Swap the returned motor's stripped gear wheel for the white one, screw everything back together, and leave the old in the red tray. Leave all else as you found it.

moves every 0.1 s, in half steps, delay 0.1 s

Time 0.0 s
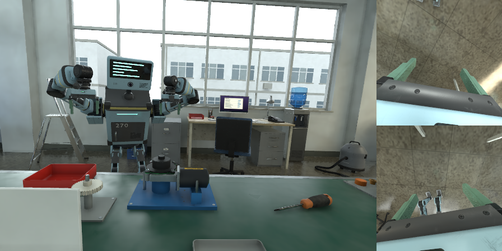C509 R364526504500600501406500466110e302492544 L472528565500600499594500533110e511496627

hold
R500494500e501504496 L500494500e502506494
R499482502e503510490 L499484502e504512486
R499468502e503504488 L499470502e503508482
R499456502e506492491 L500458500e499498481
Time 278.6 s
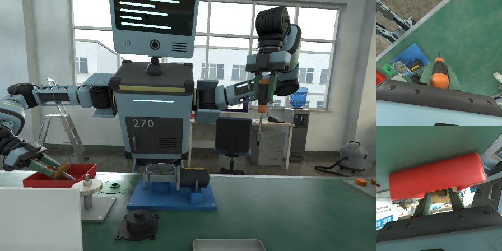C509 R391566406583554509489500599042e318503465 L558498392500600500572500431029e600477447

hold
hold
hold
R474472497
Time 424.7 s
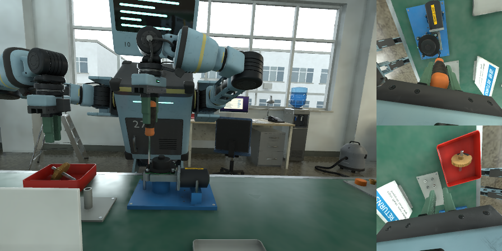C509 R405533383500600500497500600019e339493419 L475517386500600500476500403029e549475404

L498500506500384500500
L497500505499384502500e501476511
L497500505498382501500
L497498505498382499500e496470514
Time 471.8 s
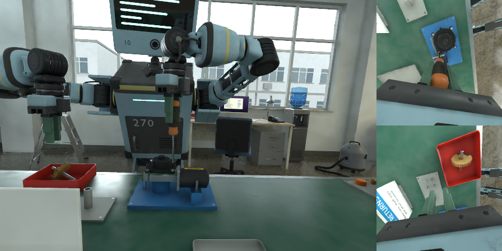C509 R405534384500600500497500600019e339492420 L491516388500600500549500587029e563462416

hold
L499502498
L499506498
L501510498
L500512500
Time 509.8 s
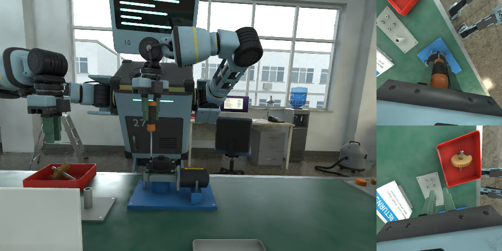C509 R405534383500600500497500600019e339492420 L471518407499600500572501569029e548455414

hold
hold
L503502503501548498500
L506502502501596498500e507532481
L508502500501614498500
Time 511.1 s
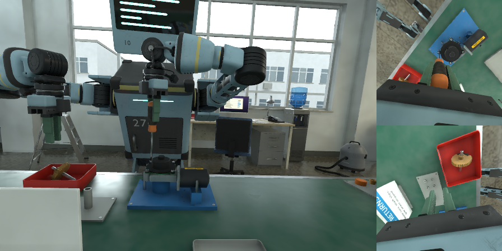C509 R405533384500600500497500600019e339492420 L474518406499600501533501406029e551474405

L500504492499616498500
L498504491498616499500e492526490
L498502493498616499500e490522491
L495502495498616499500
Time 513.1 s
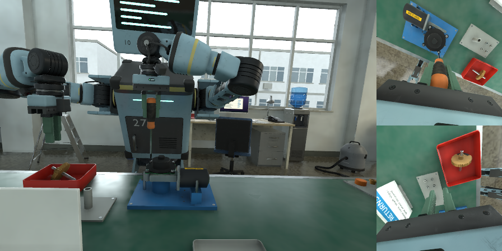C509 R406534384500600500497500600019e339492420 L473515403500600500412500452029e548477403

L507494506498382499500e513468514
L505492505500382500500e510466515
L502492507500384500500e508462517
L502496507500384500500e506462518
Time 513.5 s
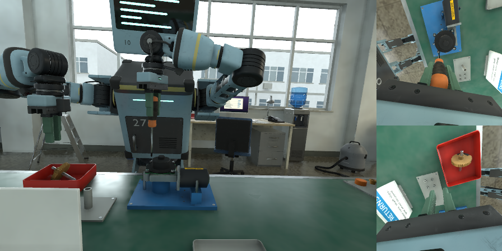C509 R406533384500600500497500600019e339492420 L474514404500600500471500404029e550472406

L500498506500382500500
L498498506500382500500
L496498507498382499500e503462519
L496500507500382500500e498458522
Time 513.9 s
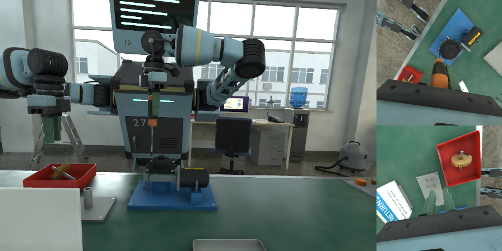C509 R405534383500600500497500600019e339492420 L474513406500600500564500423029e551462410

L495500505500382500500e496458524
L493498502500382500500
L493498502498382499500
L494498500498382499500e489458526
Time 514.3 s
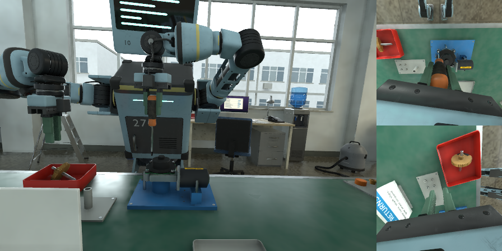C509 R405534384500600500497500600019e339492420 L473513407500600500600500491029e550455414

L494500500499386502500
L494500498499416502500
L498500499500456500500
L498498499500484500500
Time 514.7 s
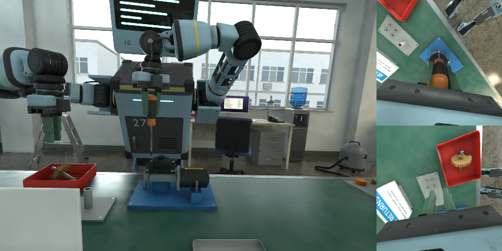C509 R405533384500600500497500600019e339492420 L472514407500600500577500564029e547448419

L500498500500496500500
hold
hold
L500510500e503516488
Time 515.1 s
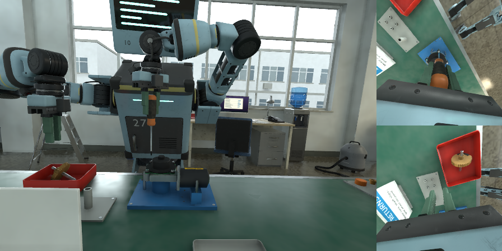C509 R405534384500600500497500600019e339492420 L472513407500600500572500570029e547447419

L500520500e503524480
L501522498e503522482
L501516498e502520486
L500514500e502522486
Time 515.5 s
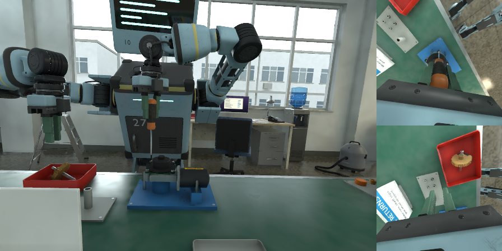C509 R406534383500600500497500600019e339492420 L472518407500600500572500570029e548452415

L500510500e501518488
L500506500e502512492
hold
hold
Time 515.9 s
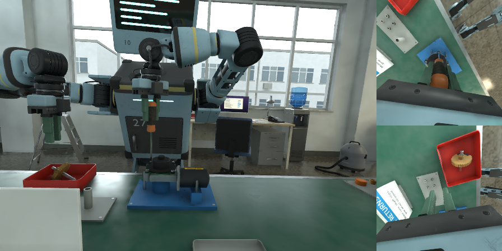C509 R405534384500600500497500600019e339492420 L471519407499600500572500569029e548455414

hold
L504504501501548498500
L508504502501596498500e507530483
L510504501501616498500e509536482
L510504501501618498500e507538481
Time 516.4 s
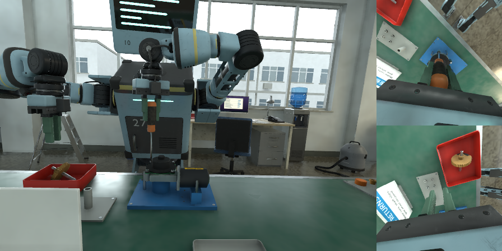C509 R405533384500600500497500600019e339492420 L472518407499600500595501531029e550460411

L509504498501618498500e505536483
L509504496501618498500e505538483
L508504494501618498500e500536484
L506504491501618498500e498534485
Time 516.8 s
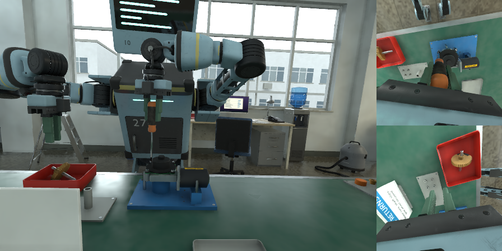C509 R405533384500600500497500600019e339492420 L473518407499600500590501456029e551466408

L504504491499618498500e496536484
L504504493499616498500e495532486
L502504492499616498500e493528488
L501504490499618498500e491530487
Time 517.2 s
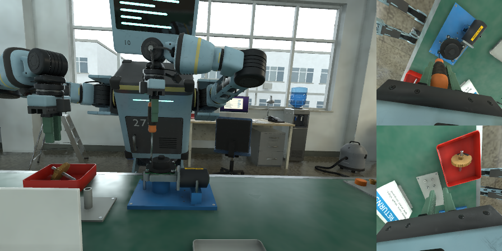C509 R405534384500600500497500600019e339492420 L474518405499600501524501403029e551474405

L498504491499618498500e489532487
L496504491498616499500e486524490
L496504493498618499500
L495504495498618499500
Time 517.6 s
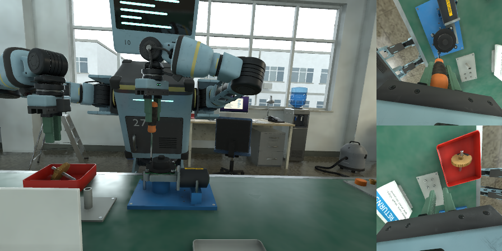C509 R405534384500600500497500600019e339492420 L473518404499600501441500419029e549480403

L493504496498618499500
L492504498500618500500e486520492
L494504500500618500500e485518494
L493504502500618500500
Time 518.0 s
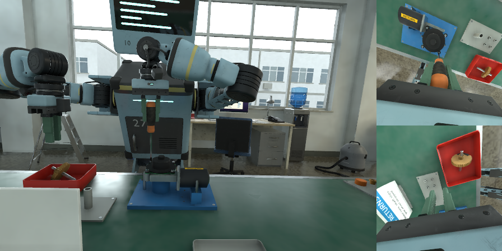C509 R405533384500600500497500600019e339492419 L472518403500600501400500493029e546486401

L495504505500614500500
L497504505502604501500e497512497
L499498502502544501500e501486502
L501490498500468500500
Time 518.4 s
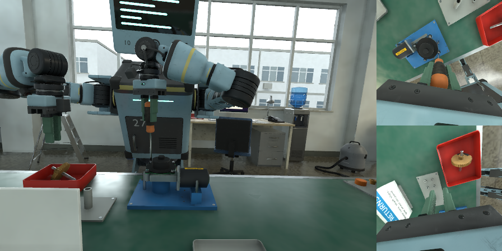C509 R405534384500600500497500600019e339492419 L471518404500600500428500569029e543490399

L503486497500416500500
L505488495498392499500e514472508
L507492496498386499500e514468510
L506492500498384499500e514470510
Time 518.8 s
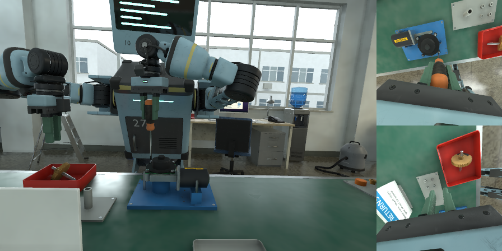C509 R405533383500600500497500600019e339492420 L472516403500600500404500526029e545484401

L508494500500382500500e513468512
L508492502500382500500e517468513
L507494504500382500500e515466514
L505494503498382499500
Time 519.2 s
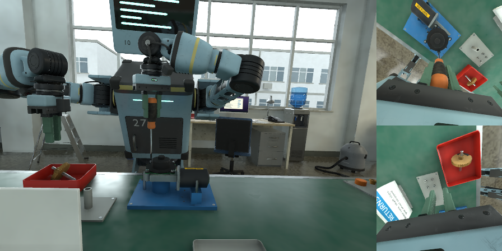C509 R405533383500600500497500600019e339492420 L473515403500600500425500434029e549475404

L503492505498384499500
L502492507500382500500e510462517
L502496507500382500500
L502498507500382500500
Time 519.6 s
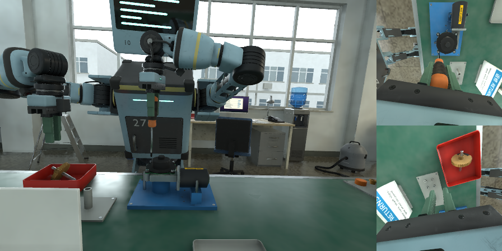C509 R405533383500600500497500600019e339492420 L474514405500600500504500400029e551468407

L500500508500382500500e504466518
L496498507500382500500e499460520
L494498507500382500500e496458522
L495498505500382500500e494460521
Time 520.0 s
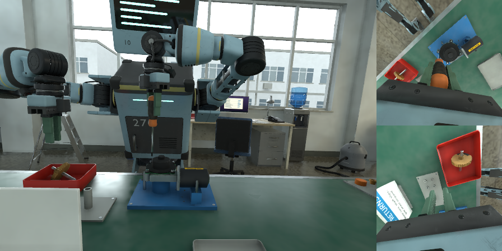C509 R406534383500600500497500600019e339492420 L474514406500600500572500431029e551462410

L495498503498382499500
L494500500498382499500
L492500500499384502500e489460526
L492498500499386502500e486456529
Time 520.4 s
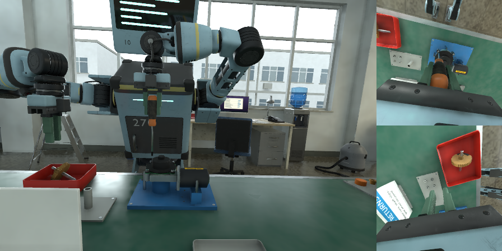C509 R405534383500600500497500600019e339492420 L473514407500600500597500523029e549451416

L496498499500416500500e489474518
L498500499500456500500
L500500500500482500500e501504498
hold
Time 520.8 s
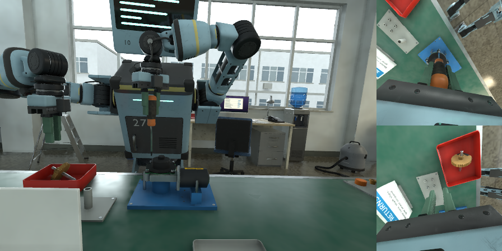C509 R405534384500600500497500600019e339492420 L472514407500600500573500568029e547448419

L500500500
hold
hold
L500508500
L500516500e503514488
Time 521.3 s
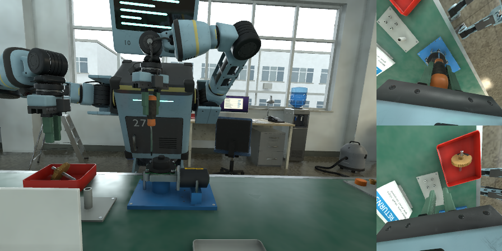C509 R405533383500600500497500600019e339492420 L472514407500600500572500570029e547449418

L500518500e505522483
L500516500500498500500e504522485
L501514498e504520486
L500512500e503518488
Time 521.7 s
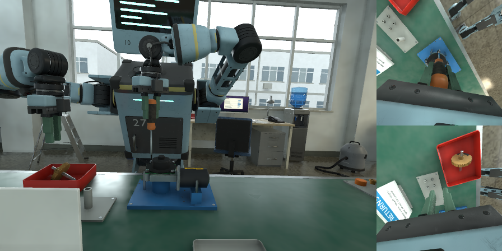C509 R406534383500600500497500600019e339492420 L472517407500600500571500570029e548452416

L502508501e502512492
L502504501
hold
hold
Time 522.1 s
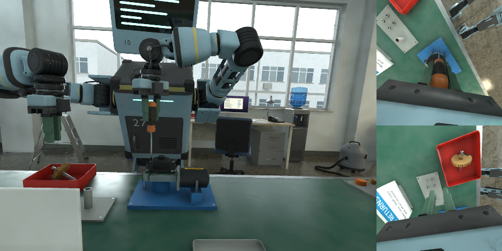C509 R405533384500600500497500600019e339492420 L472519407499600500571501570029e548455414

L504504501501550498500
L508504502501598498500
L510504501501616498500e509536482
L509504498501618498500e507534483
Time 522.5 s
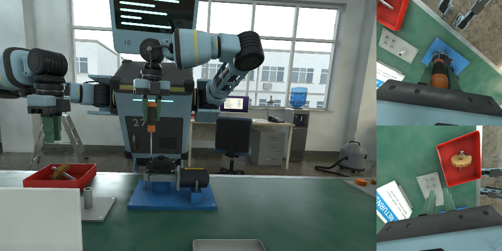C509 R405534384500600500497500600019e339492420 L472519407499600500595501531029e549459412

L509504496501616498500e505536483
L510504494501616496500e501538482
L508504494499618498500e500536484
L506504493499618498500e498534485
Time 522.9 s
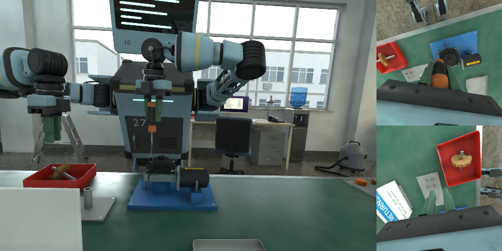C509 R405534384500600500497500600019e339492420 L474519406499600500578501437029e552469407

L504504491499618498500e495532486
L504504491499618498500e493534486
L503504490499616498500e493528488
L501504490499616498500e490524489
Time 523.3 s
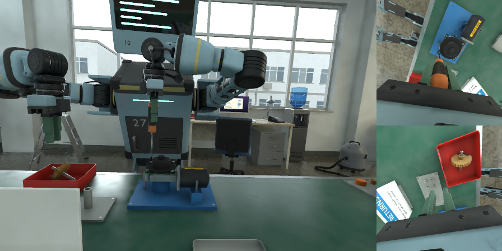C509 R405533384500600500497500600019e339492420 L474518405499600501502501400029e551476404

L498504491499618498500
L496504491498618499500
L496504493498618499500e488524491
L495504495498618499500
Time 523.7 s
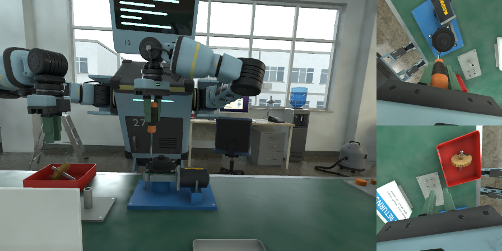C509 R405534384500600500497500600019e339492420 L473518404499600501432500427029e549481402

L493504496498618499500
L492504498498616499500
L494504500500616500500e489522493
L493504502500618500500
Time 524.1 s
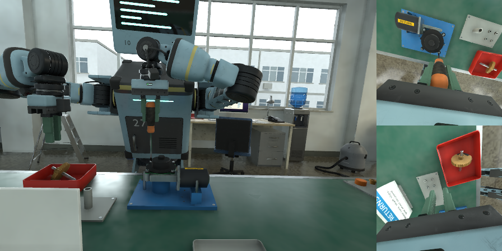C509 R405534384500600500497500600019e339492420 L472518403500600500400500505029e546486400

L495504505500618500500
L497502505502604501500e488512497
L500496500502534501500e503484503
L503488497500458500500
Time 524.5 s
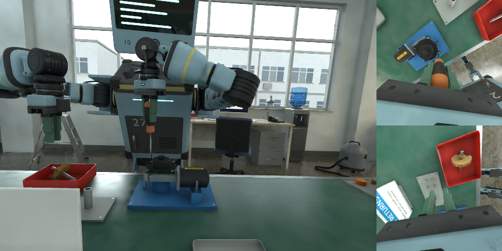C509 R406533383500600500497500600019e339492420 L471518404500600500429500570029e544488400

L503486497498410499500
L505488497499390498500e512464509
L507494498500384500500
L507492498498382499500
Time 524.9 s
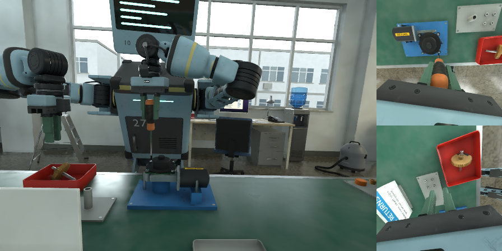C509 R405533383500600500497500600019e339492420 L472516403500600500400500501029e546482402

L508494500498382499500
L506492502498382499500e515468512
L505492503500382500500e517464515
L507492504500384500500e512464516
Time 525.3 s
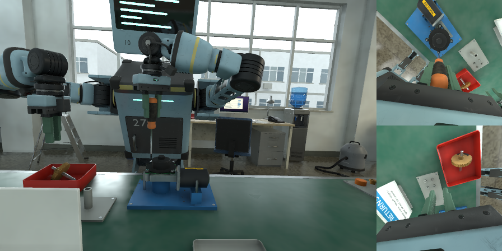C509 R405533384500600500497500600019e339492420 L473515404500600500436500423029e549475404

L505494505498382499500e510466515
L502494507498382499500
L500496506500384500500e504462518
L500498506500384500500
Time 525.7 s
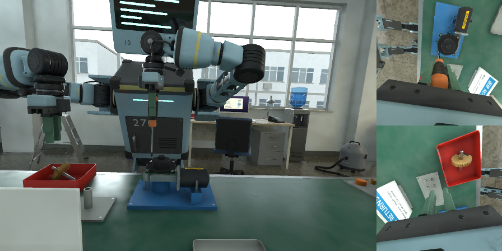C509 R405534383500600500497500600019e339492420 L474514405500600500518500402029e551467408

L500498508499382502500
L498498508498382501500e503464519
L497500505500382500500e496458522
L493500504500382500500
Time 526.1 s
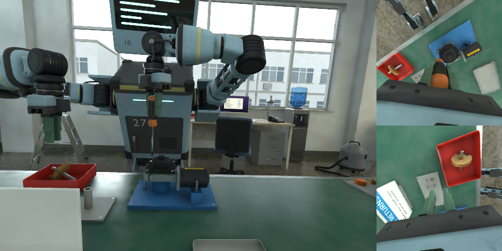C509 R406533384500600500497500600019e339492420 L474514407500600500588500452029e551459412

L493498502500382500500
L493498502500382500500e489458526
L492498500498382501500
L492498500498390501500
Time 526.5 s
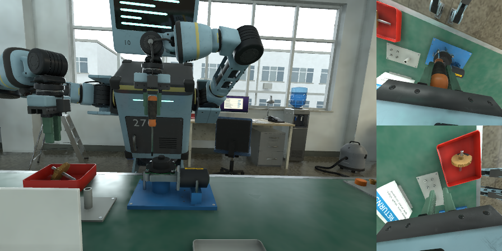C509 R405534383500600500497500600019e339492419 L472514407500600500593500538029e548451417

L496500499500424500500
L499500498500462500500
L501500498500486500500
hold
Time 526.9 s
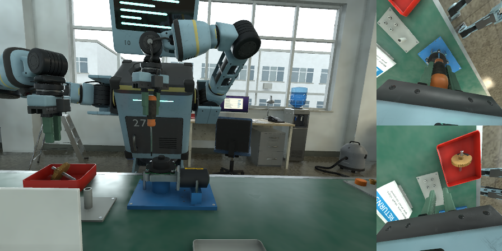C509 R405534383500600500497500600019e339492419 L472514407500600500572500569029e547448419

L499500502500500500500
hold
L500500500e502506494
L500508500e503514488
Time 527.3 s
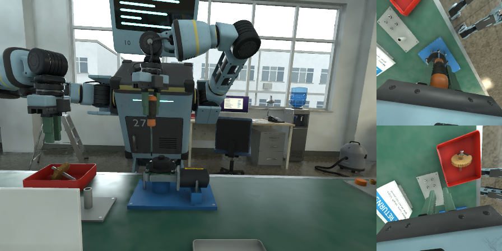C509 R405533384500600500497500600019e339492420 L472514407500600500572500569029e547448419

L499518502e502518486
L499518504e502520486
L499514502e502520486
L500514500e502520486
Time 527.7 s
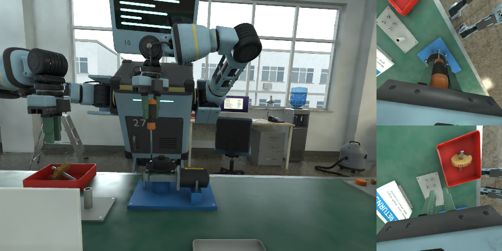C509 R405534383500600500497500600019e339492420 L471517407500600500572500569029e548451416

L501512498e501518488
Le500512492
hold
hold
